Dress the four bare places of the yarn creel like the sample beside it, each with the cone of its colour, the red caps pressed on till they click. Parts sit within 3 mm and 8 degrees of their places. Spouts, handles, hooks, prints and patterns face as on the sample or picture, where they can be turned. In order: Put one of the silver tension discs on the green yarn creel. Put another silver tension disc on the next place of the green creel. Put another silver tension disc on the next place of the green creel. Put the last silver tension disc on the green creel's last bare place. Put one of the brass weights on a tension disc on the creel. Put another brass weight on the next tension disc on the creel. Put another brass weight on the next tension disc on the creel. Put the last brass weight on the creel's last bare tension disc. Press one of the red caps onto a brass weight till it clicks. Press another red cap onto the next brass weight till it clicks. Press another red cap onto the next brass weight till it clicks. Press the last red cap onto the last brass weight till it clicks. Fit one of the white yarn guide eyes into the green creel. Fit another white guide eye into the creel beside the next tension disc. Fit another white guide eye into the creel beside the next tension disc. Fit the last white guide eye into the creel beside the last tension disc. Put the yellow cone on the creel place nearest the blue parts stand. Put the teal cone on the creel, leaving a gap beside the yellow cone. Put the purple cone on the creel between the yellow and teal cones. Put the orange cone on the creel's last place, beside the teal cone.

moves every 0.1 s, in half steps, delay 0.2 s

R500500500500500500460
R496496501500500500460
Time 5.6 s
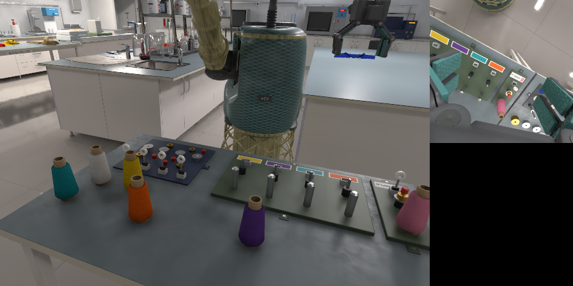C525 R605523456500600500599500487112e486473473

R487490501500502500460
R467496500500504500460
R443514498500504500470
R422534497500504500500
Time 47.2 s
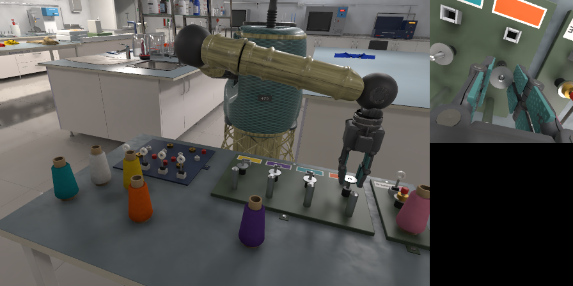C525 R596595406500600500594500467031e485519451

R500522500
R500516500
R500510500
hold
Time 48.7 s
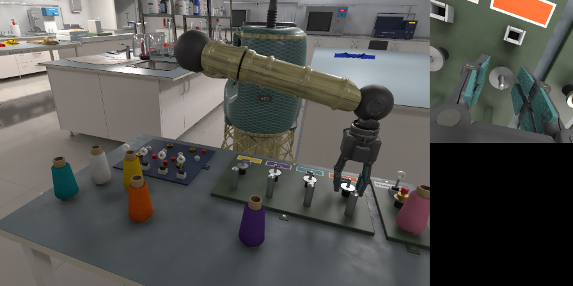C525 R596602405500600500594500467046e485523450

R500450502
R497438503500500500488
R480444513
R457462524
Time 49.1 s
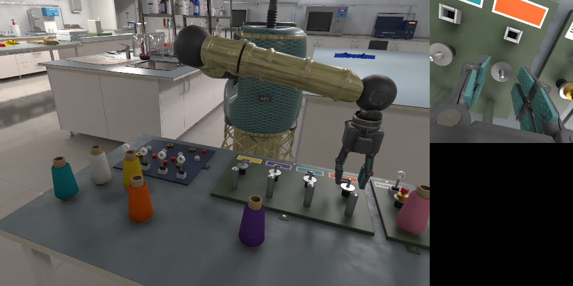C525 R596594406500600500594500467046e485520451

R431482536
R416498546
R410504551
R408504553
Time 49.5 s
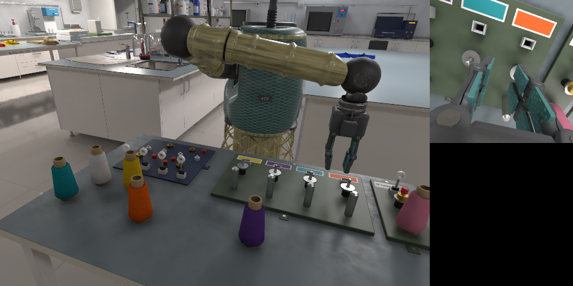C525 R584587412500600500594500467034e475514454

R406504552
R406504552
R406504552e408508544
R408504553
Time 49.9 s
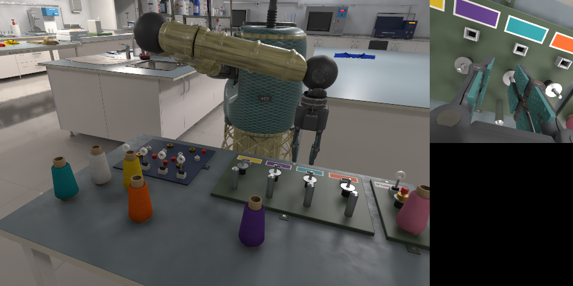C525 R564588423500600499594499467034e454512462

R408506553
R406504552
R406504552
R407506550
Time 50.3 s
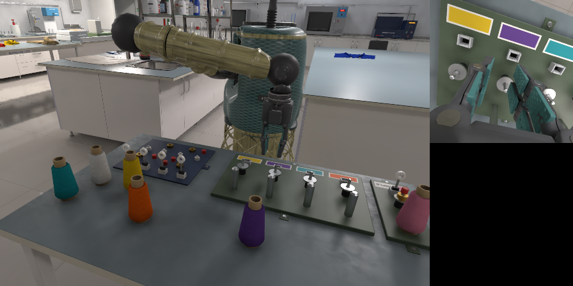C525 R544589434500600499594499467034e434513473

R408506551e418516572
R408504553e418522576
R406504552
R406504552
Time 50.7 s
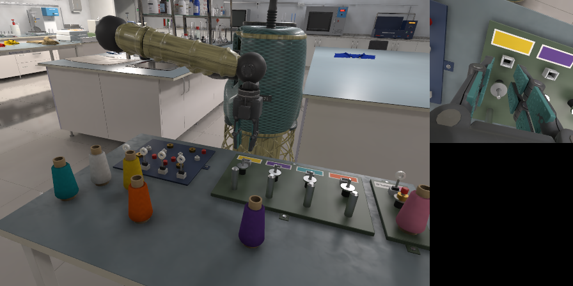C525 R524590445500600499594499467034e415515488

R408506553
R408506553
R406504552
R408508551e440538604
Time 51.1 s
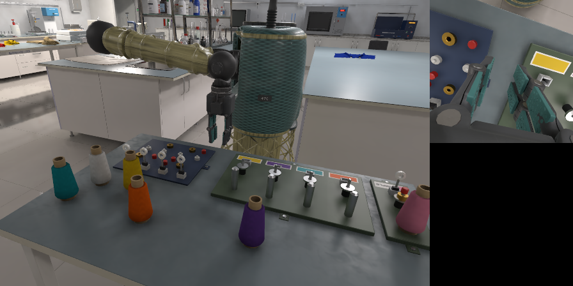C525 R504591456501600499594499467034e398519507

R421522544
R435534535
R462536521
R485530511
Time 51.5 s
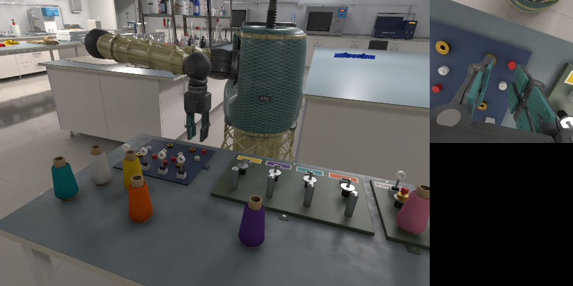C525 R486594466501600499594499467034e385527529

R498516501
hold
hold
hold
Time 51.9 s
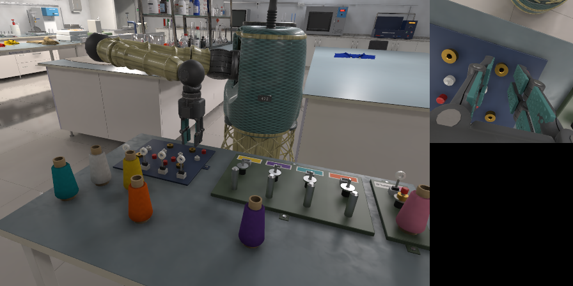C525 R482599468500600500594500467034e382531536

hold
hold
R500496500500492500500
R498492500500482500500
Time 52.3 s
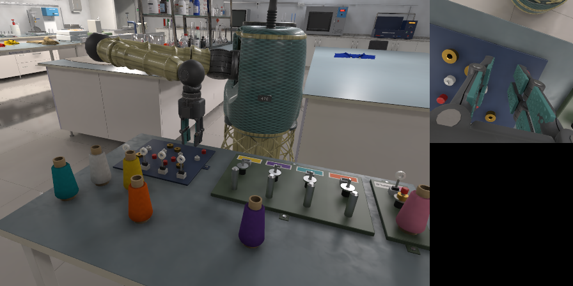C525 R482599468500600500594500467034e383531535

R494488499500474500500
R490484499500468500500
R479486501500464500500
R469492500500464500500
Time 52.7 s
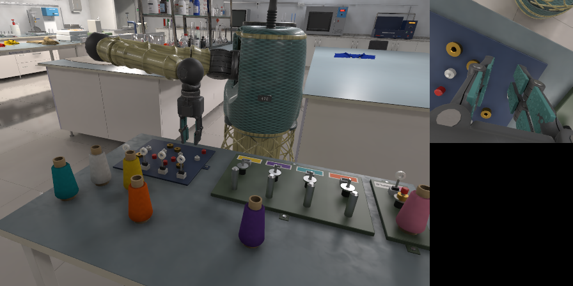C525 R481597468500600500598500482034e382531536

R465500501500464500500
R465506499502464500500
R473510499501464502500
R484514500500464502500
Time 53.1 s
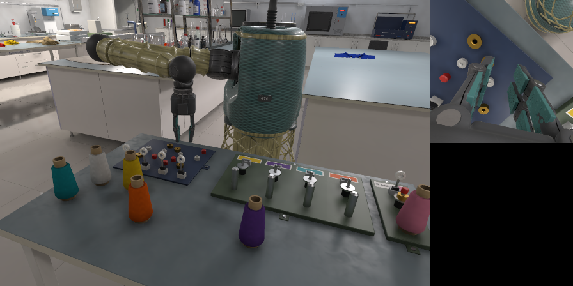C525 R474596468500600500600500509034e380532542

R494512500500470500500e496512507
R498510500500478500500e498512501
hold
hold
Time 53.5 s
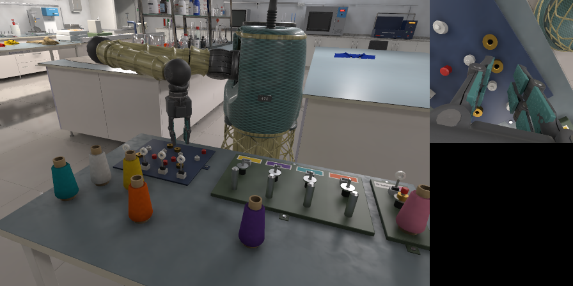C525 R471599468500600501594500533034e379535545

R502498500500500500500
hold
R502500500500502500500
R502500500500510500500
R502498500500518500500
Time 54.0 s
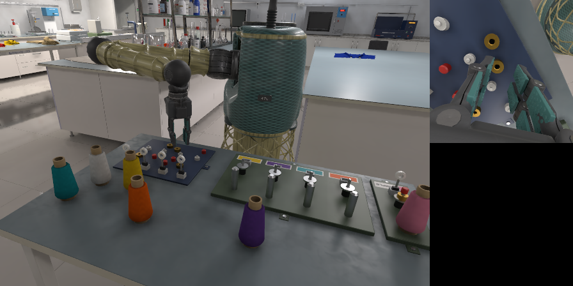C525 R471599468500600500593500535034e379535545

R500498500500528500500
R500498500500534500500
R500498500500538500500
R502498500500540500500
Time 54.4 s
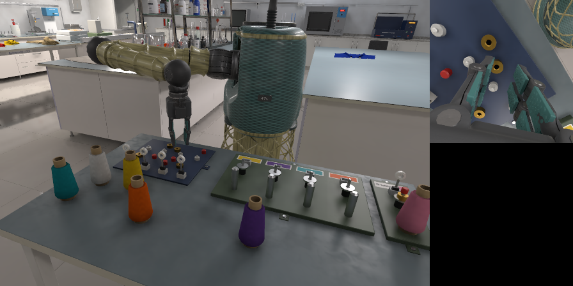C525 R471599468500600500597500523034e379535545

R502500500500538500500
R502500500500538500500
R500498500500538502500
R500498500500538502500
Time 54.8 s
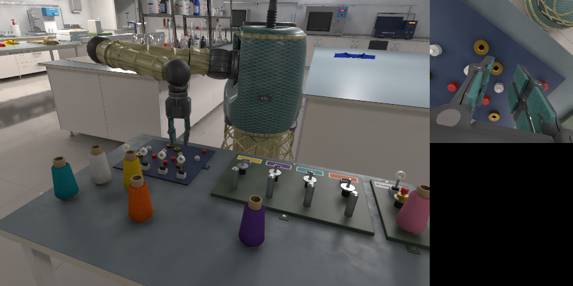C525 R471599468500600500600500494034e379535546

R500498500500538500500
R500498500500540500500
R500498500500540500500e500504500
R500498500500538500500
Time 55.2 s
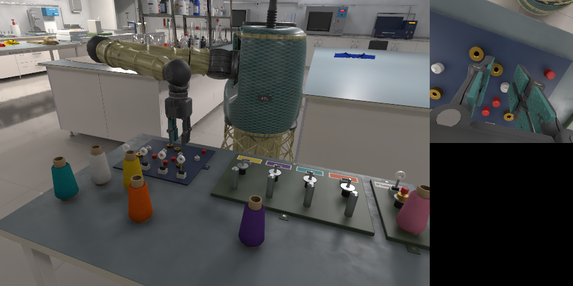C525 R471599468500600500594500466034e379534546

R498498500500538500500
R498498500500538500500
R500498502500538500500
R500498502500538500500
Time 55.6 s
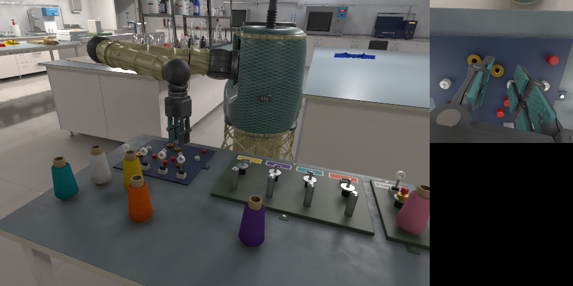C525 R470599468500600500580500440034e379534546

R498498500500538500500
R498500500500538500500
R498500500500538500500
R498498500500538500500
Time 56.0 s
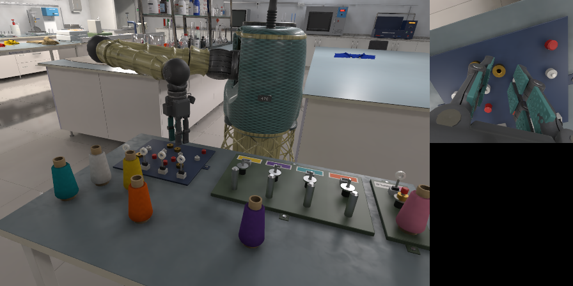C525 R470598468500600500559500420034e379534547

R498498500500538500500e500508500
R500500502500538500500
R500502502500538500500
R498500500500538500500
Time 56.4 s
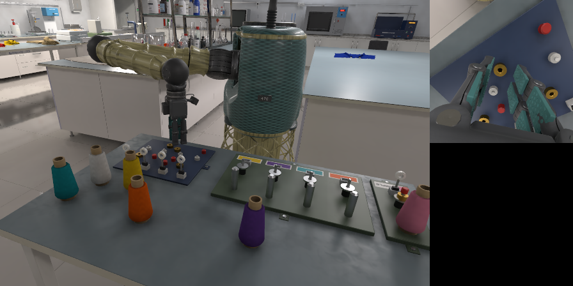C525 R469598468500600500534500406034e379534547

R498500500500540500500
R500500500500540500500
R500502500500538500500
R500502500500538500500
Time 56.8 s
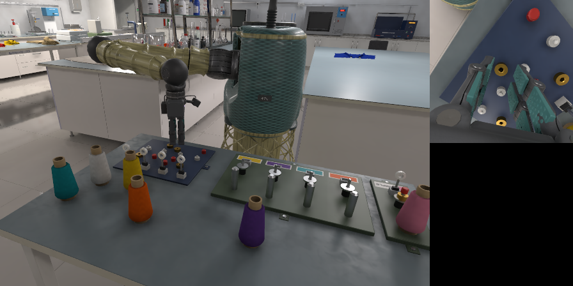C525 R469599468500600500505500400034e379535548

R500500500500538502500
R500500500500538502500
R502500500500538500500
R502500500500538500500
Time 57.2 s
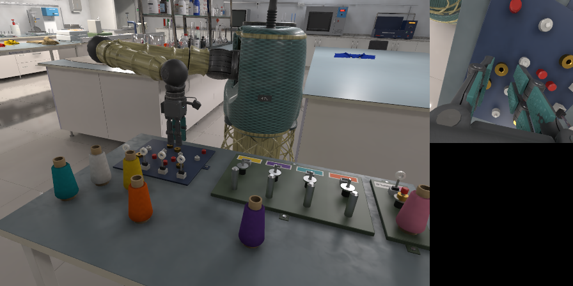C525 R469599468500600500476500403034e379534548

R500500500500538500500
R500500500500538500500
R502500500500538500500
R502500500500538500500e500506498
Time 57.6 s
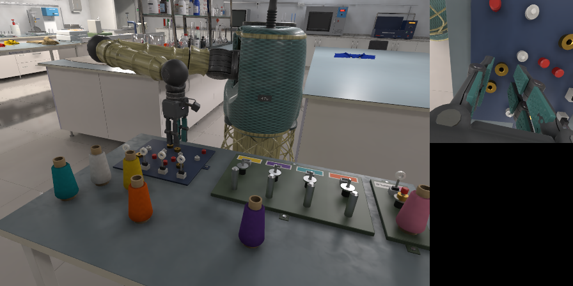C525 R469599468500600500449500414034e379534548

R502500500500532500500
R500500500500522500500
R500500500500512500500
hold
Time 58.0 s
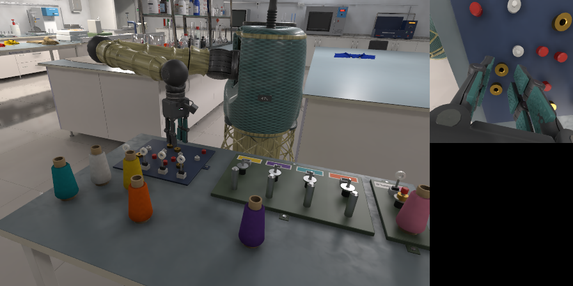C525 R469599468500600500428500431034e379534548

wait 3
R502498500
R504498501
hold
hold
